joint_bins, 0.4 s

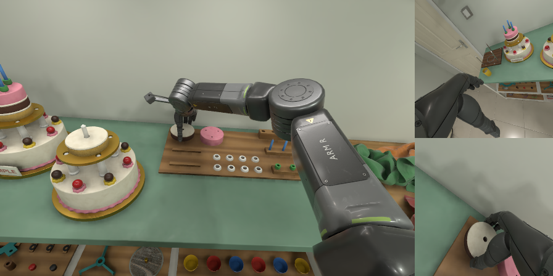R joints 111 37 -120 63 -106 58 -110, 698 -360 33, 0 0 -100, 83 -56 0, 83, tips 15 -1 125, 21 96 126, 4 97 125, -13 91 122, -28 104 102. L joints 149 65 -98 94 96 -94 28, 462 372 356, 0 0 -100, -100 0 0, 96, tips 15 12 123, 21 -106 124, 4 -106 125, -13 -107 122, -28 -104 102. Torso joints 196. Base. Head -35 30. Camera 142 -51 475, 63 -50 -59, -57 -82 8

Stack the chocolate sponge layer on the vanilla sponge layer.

154 127 138 155 135 150 119 181 128 128 128 128 128 128 128 128 128 128 129 128 128 126 129 128 128 128 128 128 128 128 255 128 128 128 128 128 128 128 128 128 128 128 128 128 128 128 128 128 128 128 128 128
